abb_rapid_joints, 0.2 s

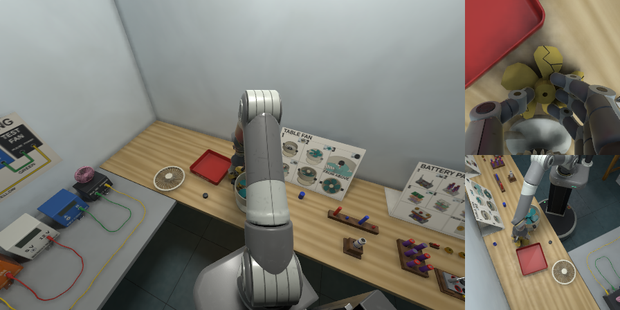R joints 25 49 3 97 -17 39 71, 585 -225 45, -1 -3 -100, -13 -99 3, 34, tips 0 -25 175, 30 21 176, 0 32 179, -30 20 176. Torso joints 829. Base. Head -27 46. Camera 12 120 890, 62 -31 -72, -45 -89 0
MoveAbsJ [24.6,49.3,2.8,97.2,-16.7,38.7,70.6], vmax, fine, tool0;
g_MoveTo 34.0;
Set_thumb [0.0,-25.2,174.6];
Set_index [30.3,20.8,176.2];
Set_middle [0.0,32.1,178.5];
Set_ring [-30.3,20.0,176.4];
Set_torso [829.1];
Set_base [0.0,0.0,0.0];
Set_head [-26.8,45.9];

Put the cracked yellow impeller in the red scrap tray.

MoveAbsJ [25.4,48.6,3.0,94.9,-17.2,42.3,68.4], vmax, fine, tool0;
g_MoveTo 19.1;
Set_thumb [0.0,-23.3,174.7];
Set_index [30.3,23.4,176.7];
Set_middle [0.0,22.4,176.9];
Set_ring [-30.3,22.6,176.9];
